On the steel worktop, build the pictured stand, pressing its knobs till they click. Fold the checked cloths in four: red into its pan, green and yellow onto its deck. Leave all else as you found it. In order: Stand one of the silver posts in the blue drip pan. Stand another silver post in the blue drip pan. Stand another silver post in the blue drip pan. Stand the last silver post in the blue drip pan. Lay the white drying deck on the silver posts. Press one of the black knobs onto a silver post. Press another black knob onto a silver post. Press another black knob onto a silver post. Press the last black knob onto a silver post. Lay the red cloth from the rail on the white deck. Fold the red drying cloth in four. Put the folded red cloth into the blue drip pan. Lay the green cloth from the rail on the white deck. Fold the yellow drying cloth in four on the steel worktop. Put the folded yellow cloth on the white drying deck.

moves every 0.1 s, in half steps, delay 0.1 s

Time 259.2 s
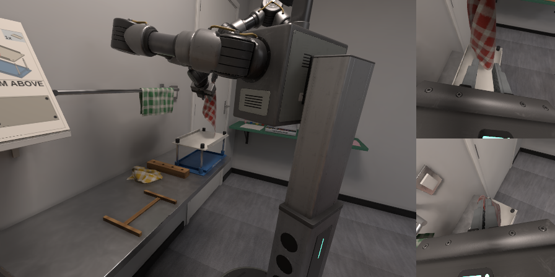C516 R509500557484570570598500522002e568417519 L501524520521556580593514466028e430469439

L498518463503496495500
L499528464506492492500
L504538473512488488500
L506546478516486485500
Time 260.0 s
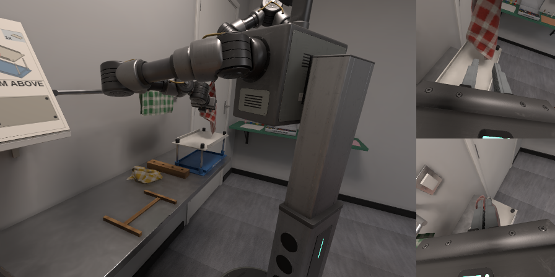C516 R508500557484570570598500522002e568417519 L502537510517543589598504480028e426504423

L502532492513488491500e565662416
L500522496512490494500e560618436
L499510497e541570460
Le523536480
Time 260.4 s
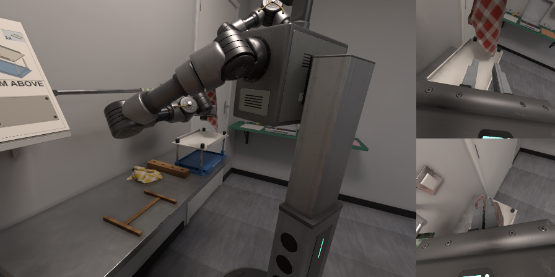C516 R508500557484570570598500522002e568417519 L503543508512535593599499487028e436534408

hold
hold
hold
hold
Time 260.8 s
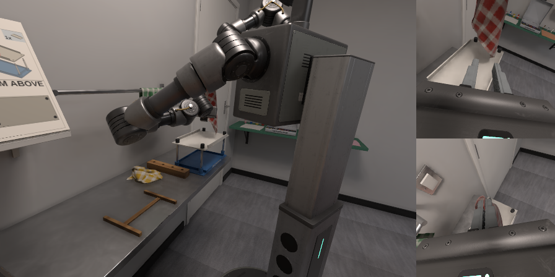C516 R508500557484570570598500522002e568417519 L502543508512534593599500487028e439538405

hold
hold
hold
hold
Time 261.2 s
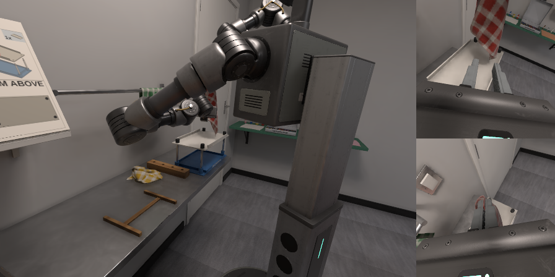C516 R508500557484570570598500522002e568417519 L502543508512534593599500487028e439538405

hold
hold
hold
hold
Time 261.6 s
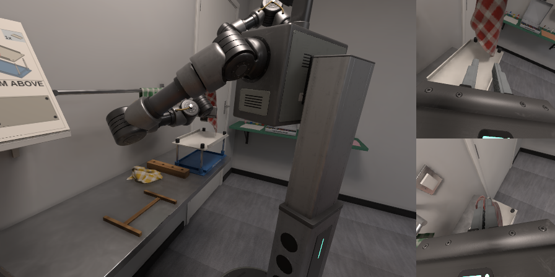C516 R508500557484570570598500522002e568417519 L502543508512534593599500487028e439538405

hold
hold
hold
hold
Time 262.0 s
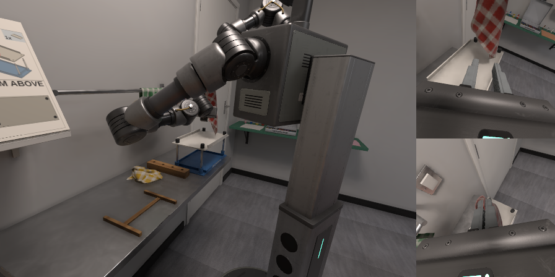C516 R508500557484570570598500522002e568417519 L502543508512534593599500487028e439538405

hold
hold
hold
hold
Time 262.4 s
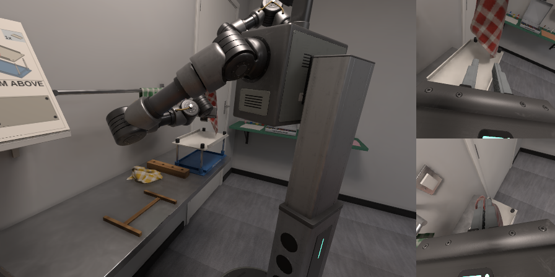C516 R508500557484570570598500522002e568417519 L502543508512534593599500487028e439538405

hold
hold
hold
hold
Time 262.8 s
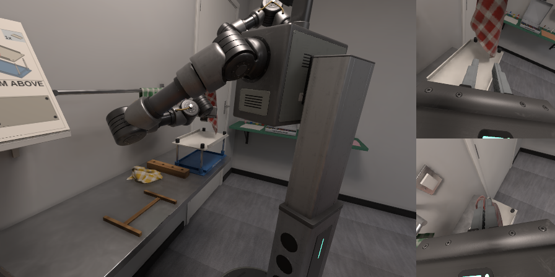C516 R508500557484570570598500522002e568417519 L502543508512534593599500487028e439538405

hold
hold
hold
hold
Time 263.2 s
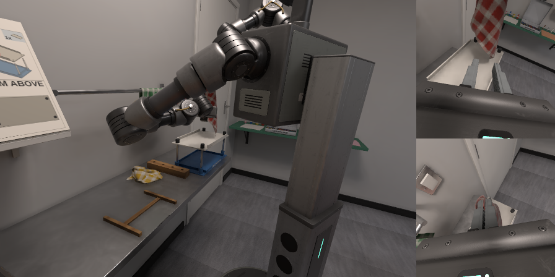C516 R508500557484570570598500522002e568417519 L502543508512534593599500487028e439538405

hold
hold
hold
hold
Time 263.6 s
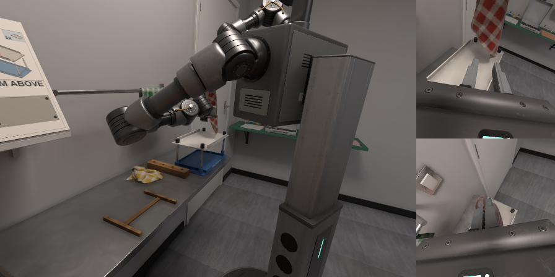C516 R508500557484570570598500522002e568417519 L502543508512534593599500487028e439538405

hold
hold
hold
hold
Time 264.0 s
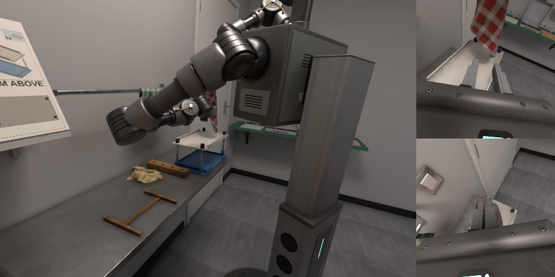C516 R508500557484570570598500522002e568417519 L502543508512534593599500487028e439538405

hold
hold
hold
hold
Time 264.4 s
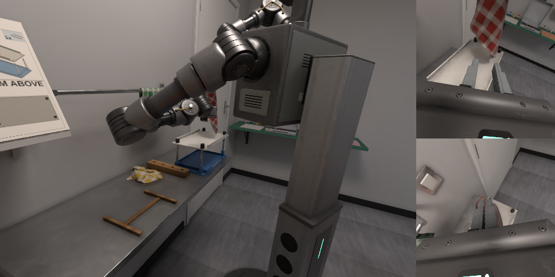C516 R508500557484570570598500522002e568417519 L502543508512534593599500487028e439538405

hold
hold
hold
hold
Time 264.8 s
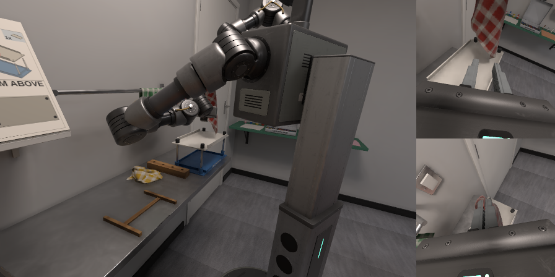C516 R508500557484570570598500522002e568417519 L502543508512534593599500487028e439538405

hold
hold
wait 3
R500500500500498500500
R500498500500494500500
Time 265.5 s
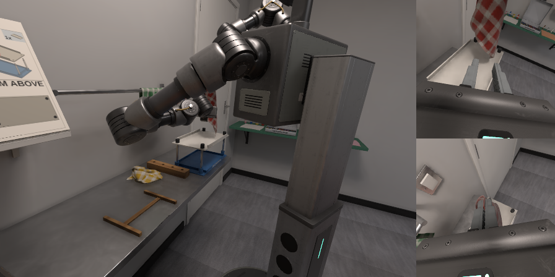C516 R508500557484570570598500522002e568417519 L502543508512534593599500487028e439538405

R500498500500486500500
R502496501500482500500
R501496503500476500500
R501494503500474500500
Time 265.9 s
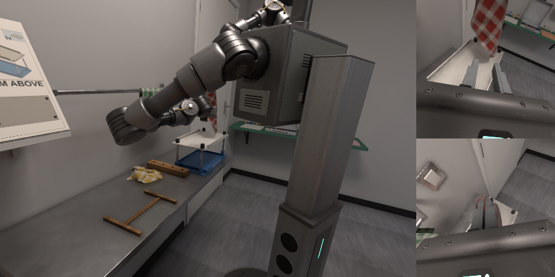C516 R508499557478570568595500531002e571416521 L502543508512534593599500487028e439538405

R499494502500472500500
R499494502500472500500
R499494502500470500500
R500494500500470500500
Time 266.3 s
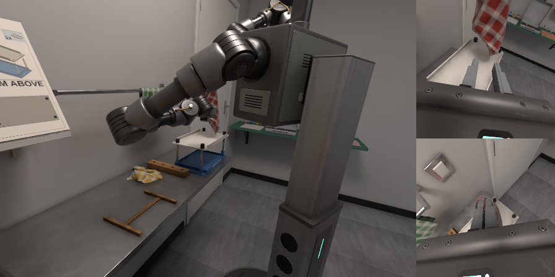C516 R508498558465570563587500548002e579415527 L502543508512534593599500487028e439538405

R502494501500470500500
R502494501499472502500e549502532
R502496501499472502500
R500494500500472500500
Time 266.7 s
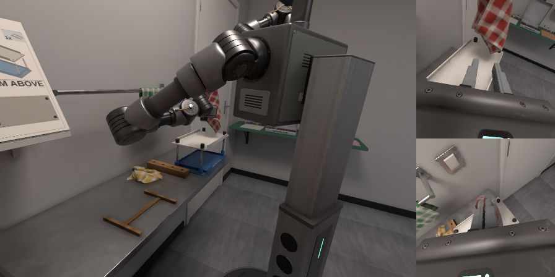C516 R508497558454569555576500565002e588415533 L502543508512534593599500487028e439538405

R500496500500470500500
R500494500500470500500 L499500502
R500496500500470500500 L500500504
R499496502498472499500 L501498507500502500500
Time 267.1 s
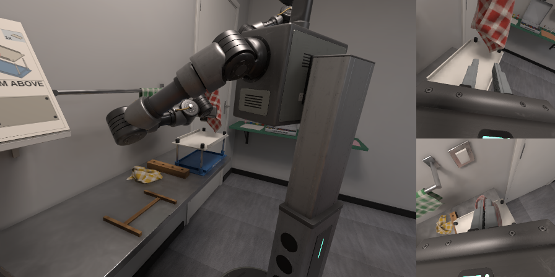C516 R508496558444569545562499579002e598417540 L502543508512534593599500487028e439538405

R499498502498472499500 L501498507500504500500
R498498504499472502500 L500498509500506500500
R499500502499470502500e542522527 L501500512501508498500
R499500502500470500500 L501498512503508499500
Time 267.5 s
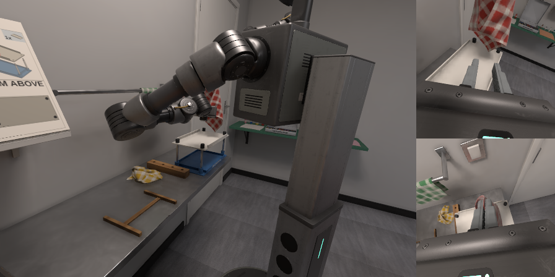C516 R508496558436570533545500589002e607422547 L502543510515534593599500484028e437535407

R499498502500470500500 L503498512502508501500
R500498500500472500500 L504498511502506501500
R499498502499472502500 L503498512500506500500
R499500502500472500500 L501498512501506498500
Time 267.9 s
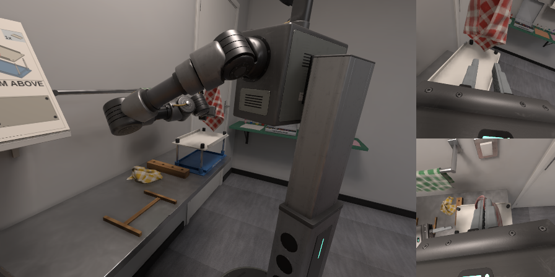C516 R508496558431570520527500596002e613426551 L503543512519533593598500480028e435532409

R501500503500470500500 L501498512503508499500
R501500503500470500500 L501500512502508501500
R500498500499472502500 L501498512502506501500
R500498500500472500500 L503496512500506500500
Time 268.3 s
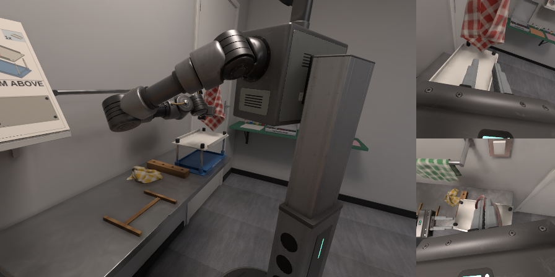C516 R508496559429570505507500600002e618431555 L503542514524532592597500475028e434529410

R502500501500472500500 L503498512501506498500
R499500502500472500500 L503498512501508498500
R499500502498472499500 L502500514502508501500
R497498501500470500500 L503498517502506501500
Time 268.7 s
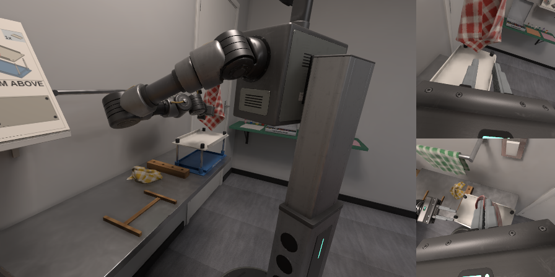C516 R508496559429570492488500599002e619434557 L504542517528531591596499471028e433527412

R500500500500470500500 L504498515502506501500
R499500502500472500500 L506498516501506498500
R499500502500472500500e482504500 L503498517501506498500
R498500499500472500500 L505496518501506498500
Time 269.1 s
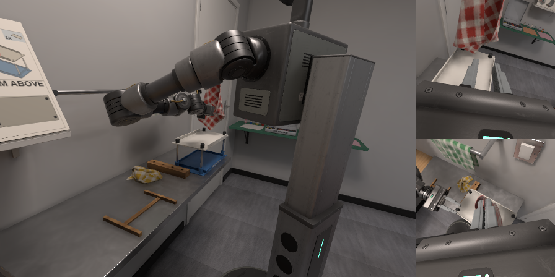C516 R507496559432570478469500595002e618436558 L505542520532530590594500467028e433526415

R498498499500470500500 L503498517502508501500
R498500499498472499500 L506498516502508501500
R499500502500472500500 L503498517500506500500
R499500502500472500500 L505496518501506498500
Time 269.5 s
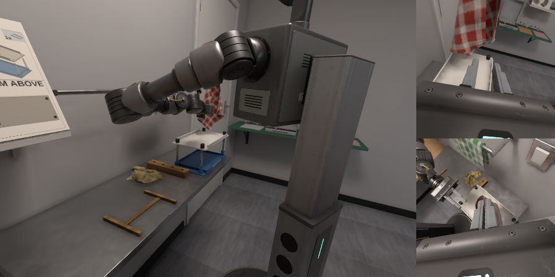C516 R507496559438570465451500587002e614437558 L505541524536529589593500462028e432525418

R499500502500470500500 L505498518503506499500
R500500500500472500500 L504500515502506501500
R500500500500474500500 L504498515500506500500
R500500500500478500500 L503498512500506500500
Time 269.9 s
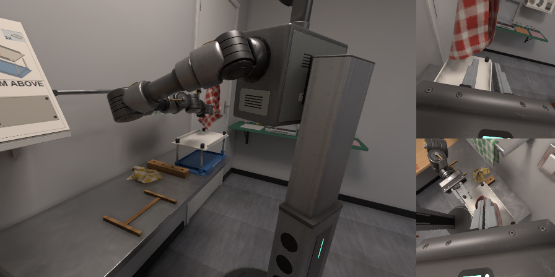C516 R507496560446570453435500576002e607439558 L506541527540528587591500458028e433524421

R500500500500484500500 L504498511
R500500500500490500500
hold
R500500500500498500500
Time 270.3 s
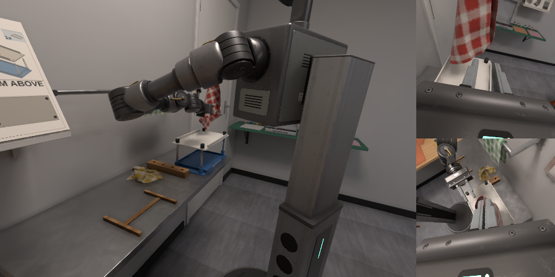C516 R507496560451570448428500569002e603439558 L506541529542528586590500456028e433523423

hold
hold
hold
hold
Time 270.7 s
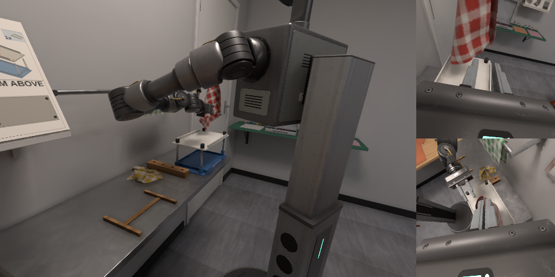C516 R507496560451570448427500569002e602440558 L507541529542528586590500456028e433523423

hold
R502498501
hold
hold
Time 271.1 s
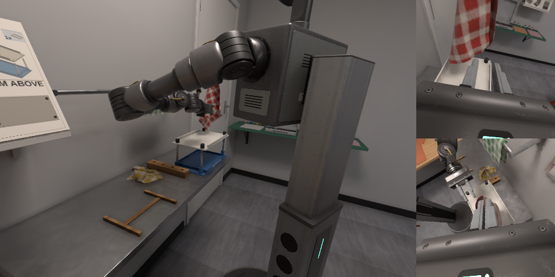C516 R507496560451570448427500569002e603440558 L507541529542528586590500456028e433523423

hold
hold
hold
hold
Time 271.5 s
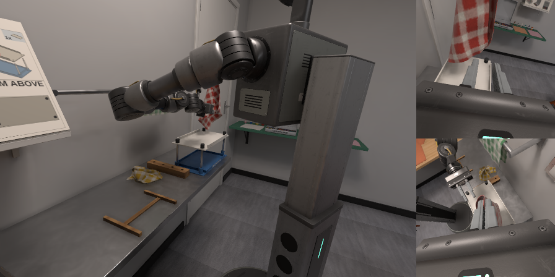C516 R507496560451570448427500569002e603439558 L507541529542528586590500456028e433523423

hold
hold
hold
hold
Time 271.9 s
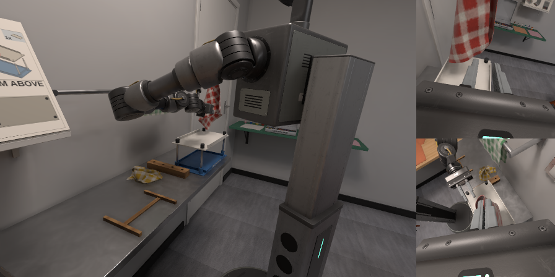C516 R507496560451570448427500569002e603439558 L507541529542528586590500456028e433523423

hold
hold
hold
hold
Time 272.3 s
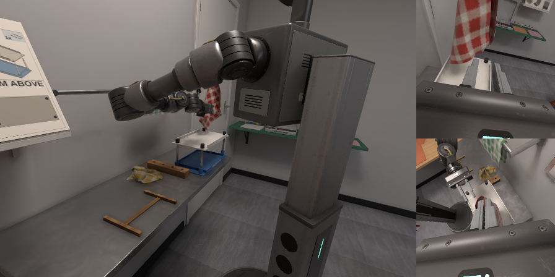C516 R507496560451570448427500569002e603439558 L507541529542528586590500456028e433523423

hold
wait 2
L503500504
L506500510501500498497
L511502519
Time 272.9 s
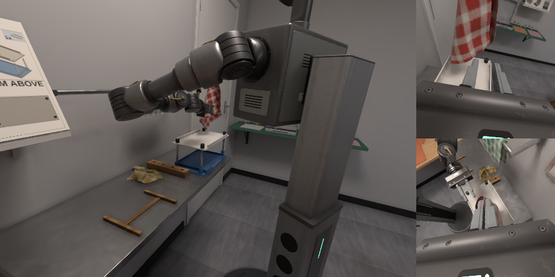C516 R507496560451570448427500569002e603439558 L507541529542528586590500456028e433523423

L517502524
L518504531500500500496e512500535
L523504535500500500496
L522504537
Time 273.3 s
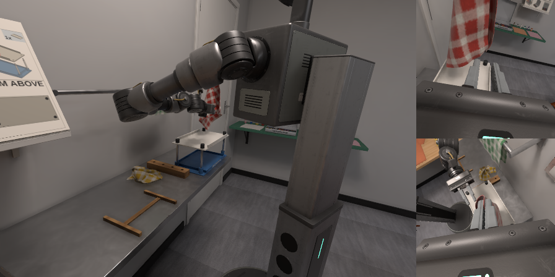C516 R507496560451570448427500569002e603439558 L509541534542527586590499456023e435525428

L525504536
L522504537
L524504538
L522506537
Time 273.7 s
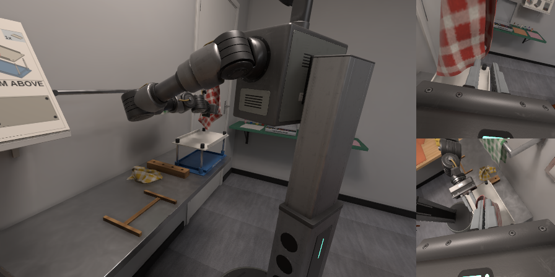C516 R507496560451570448427500569002e603439558 L514542541542527586590499456021e439526435

L521508539
L519510538
L519510538
L518510533
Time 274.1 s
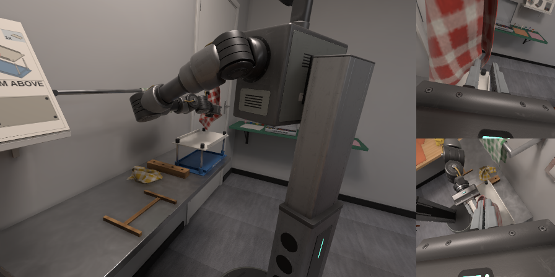C516 R507496560451570448427500569002e603439558 L518544549542527586590499456021e444527443

L516510527
L510508520
L507504512
Le500492509
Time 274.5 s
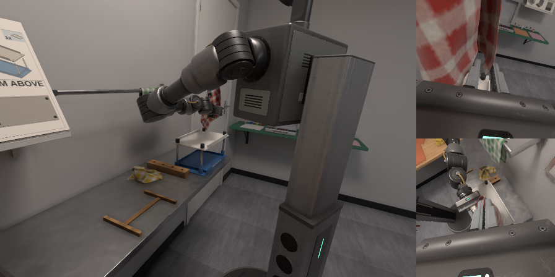C516 R507496560451570448427500569002e603439558 L521546555542527586590499456021e448529448

L501500503
hold
hold
L501500498
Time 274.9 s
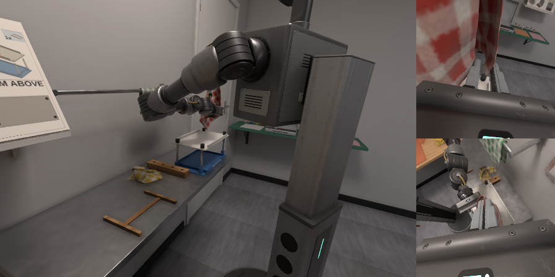C516 R507496560451570448427500569002e603440558 L522546556542527586590499456021e449528449

hold
hold
L499500497
hold
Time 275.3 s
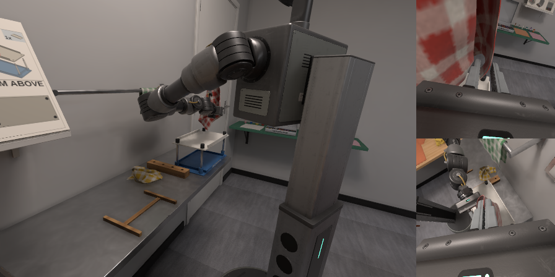C516 R507496560451570448427500569002e603440558 L522546556542527586590499456021e449528449

hold
hold
L500500500500500500496
L499498497
L497498492500500500494
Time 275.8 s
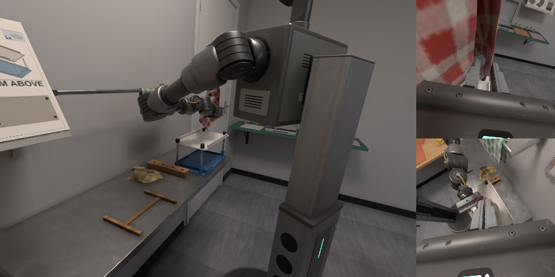C516 R507496560451570448427500569002e603440558 L522546555542527586590499456021e448528448

L494494486
L493494483500500500497
L494494486
L495496491
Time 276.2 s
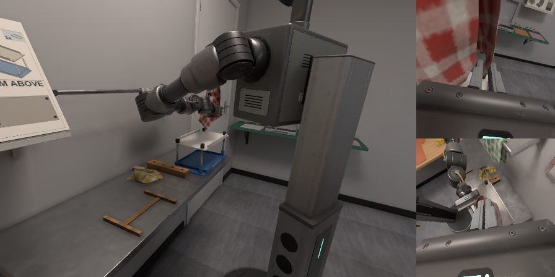C516 R507496560451570448427500569002e603440558 L520545553542527586590499456012e447528447

hold
L499498497
hold
hold
L500500500
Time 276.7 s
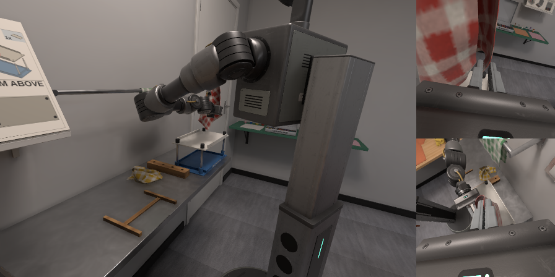C516 R507496560451570448427500569002e603440558 L520545552542527586590499456012e446527446

hold
hold
L499500502
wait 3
L502500501500500500496
hold
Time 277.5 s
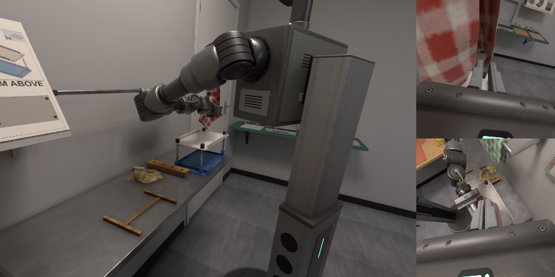C516 R507496560451570448427500569002e603440558 L520545552542527586590499456012e446527446

L500500500
hold
L501498498500500500497
hold
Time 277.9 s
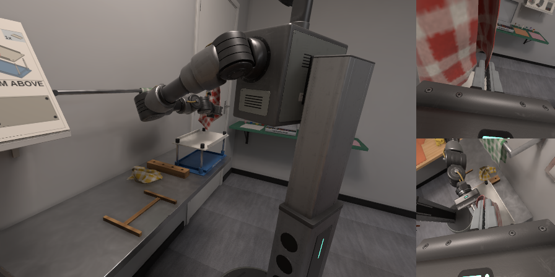C516 R507496560451570448427500569002e603440558 L520545552542527586590499456006e446527446

L500500500
hold
L500500500
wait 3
R500500500500504500500 L499498497499500502500
R501500498500508500500 L498498495
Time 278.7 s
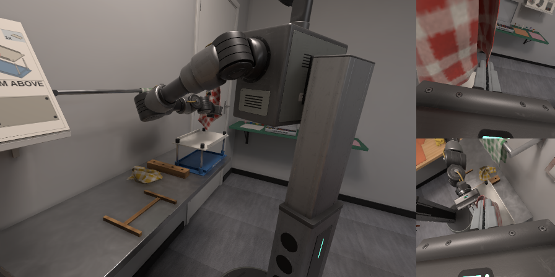C516 R507496560451570448427500569002e603440558 L520545552542528586590499456002e446527446

R503500499501516498500 L495496491498500504500
R503500499502522496500 L495496487496500505500
R503502499502530496500 L495494482496500505500
R504502497502534496500 L494494480495500506500
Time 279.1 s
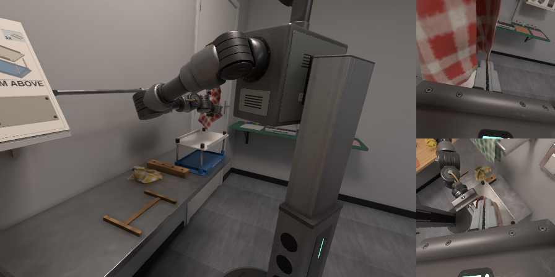C516 R507496560446571454436501577002e606438558 L519544550541530586590501456002e445526445

R505500498502536496500 L492494480495500506500
R506500501501536494500 L492492480495500506500
R504502500501536494500 L493494479495498506500
R504500500503538495500 L493492479495498506500
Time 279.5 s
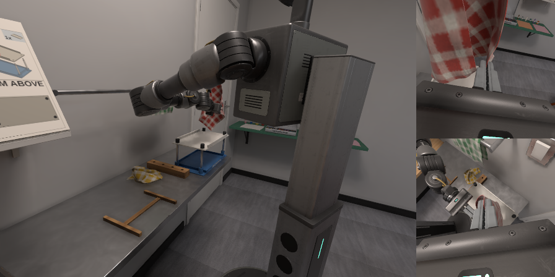C516 R508496560439573469457502590002e613436558 L518543546540535585590503457002e442523444

R505502498503538495500 L493492479493500505500
R507500499503536495500e512476488 L493492481493500505500
R507502499502536496500 L493492481495500506500
R506502501503536495500 L493494479495498506500
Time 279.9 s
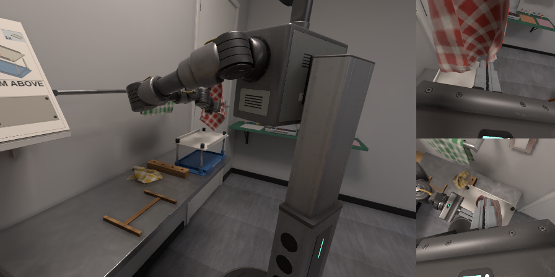C516 R509496560436576486481502598002e616433556 L516541542538540584590504457002e440518444

R507502499501536494500 L493494479495498506500
R507500499501536494500 L494492480493500505500
R507502499500538496500 L493492481492500507500
R507504499500538496500 L494492480492500507500
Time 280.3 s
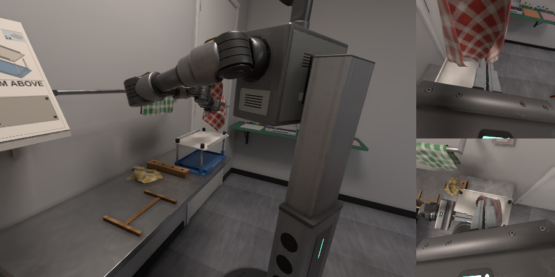C516 R511497560437578503506501600002e616429553 L515540538536544582590506457002e438514443

R509506500498536495500e481476480 L494492480489498508500
R509506500496536494500e477476478 L493490481489498510500
R509508500492536494500e476480480 L493488481487498509500
R508508502492536494500 L494488480487498509500
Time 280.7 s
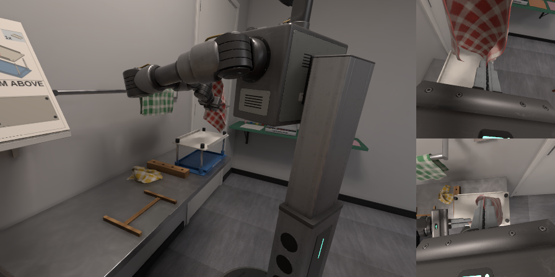C516 R512498560442580516531503595002e613425550 L513538534532552579590509458002e436507446

R510508503492536494500 L494488480486498511500
R509508500492536494500 L493488481486498511500
R509510500491536496500 L493488481486498511500
R509508500493534497500 L493490481487498509500
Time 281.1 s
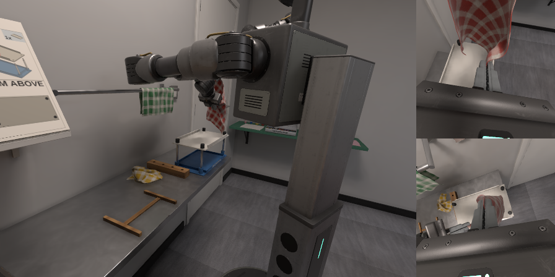C516 R514500560450583524553507585002e608422547 L512536531527561575590511458002e436495450

R507506499495522496500 L495492487492500507500
hold
hold
hold
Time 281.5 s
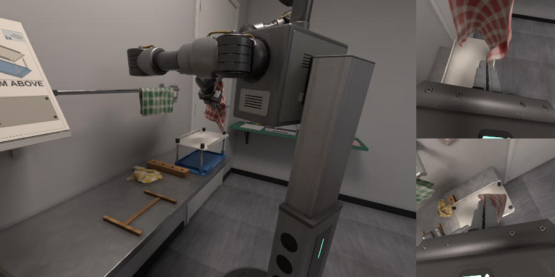C516 R515501560456585528563508577002e604421545 L511535528525565572590513458002e437488453

R504502502498514499500 L499496493496498505500
R507506499495528497500 L496492485489498508500
R510508498491536496500 L494486480487498509500
R510508498492536494500e468490483 L493488479487498509500
